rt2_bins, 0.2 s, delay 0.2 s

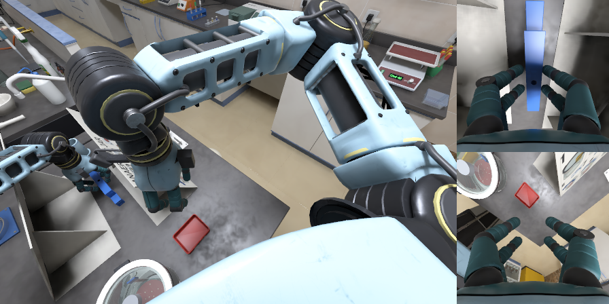R 290 0 1220, 0 0 -100, 91 -42 0, 38, tips 18 -27 131, 19 27 131, -19 27 131, -19 -27 131. L 584 269 963, 0 0 -100, 39 -92 0, 27, tips 18 22 131, 19 -22 131, -19 -22 131, -19 22 131. Base. Camera 120 -32 1543, 52 -26 -82, -45 -89 0

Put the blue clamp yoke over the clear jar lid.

0 128 128 128 128 128 128 169 128 128 128 128 128 128 128 128 128 128 128 128 128 128 128 128 128 128 248 128 114 120 128 149 116 128 149 116 128 107 116 128 128 128
